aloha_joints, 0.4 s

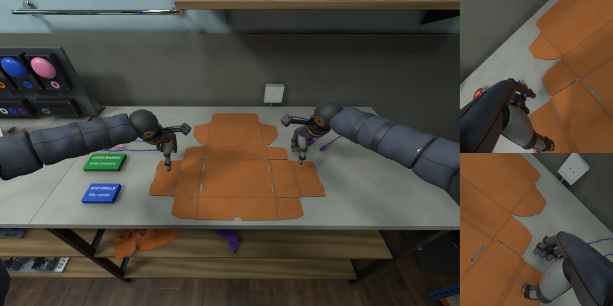R joints 82 26 -93 68 71 -61 37, 670 -135 48, -21 -4 -98, 96 17 -21, 59, tips 15 10 124, 21 83 126, 4 84 125, -12 85 122, -27 86 109. L joints 76 57 -89 98 56 -63 59, 579 303 43, -13 -3 -99, -98 -17 14, 57, tips 15 3 125, 15 -96 126, 6 -44 74, -10 -40 66, -22 -39 59. Torso joints 630. Base. Head 10 45. Camera 129 14 564, 69 12 -71, 18 -98 0
[1.329, 1.003, -1.554, 1.715, 0.976, -1.107, 1.037, 0.60, 0.015, 0.003, 0.125, 0.015, -0.096, 0.126, 0.006, -0.044, 0.074, -0.010, -0.040, 0.066, -0.022, -0.039, 0.059, 1.431, 0.454, -1.616, 1.183, 1.235, -1.067, 0.645, 0.61, 0.015, 0.010, 0.124, 0.021, 0.083, 0.126, 0.004, 0.084, 0.125, -0.012, 0.085, 0.122, -0.027, 0.086, 0.109, 0.630, 0.000, 0.000, 0.000, 0.178, 0.789]

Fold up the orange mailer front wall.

[1.275, 0.975, -1.567, 1.688, 0.928, -1.075, 1.067, 0.59, 0.015, 0.002, 0.125, 0.015, -0.096, 0.126, 0.006, -0.044, 0.074, -0.010, -0.040, 0.066, -0.021, -0.039, 0.059, 1.381, 0.438, -1.625, 1.163, 1.197, -1.024, 0.662, 0.61, 0.015, 0.010, 0.124, 0.021, 0.084, 0.126, 0.004, 0.084, 0.125, -0.012, 0.085, 0.122, -0.027, 0.087, 0.109, 0.630, 0.000, 0.000, 0.000, 0.179, 0.789]
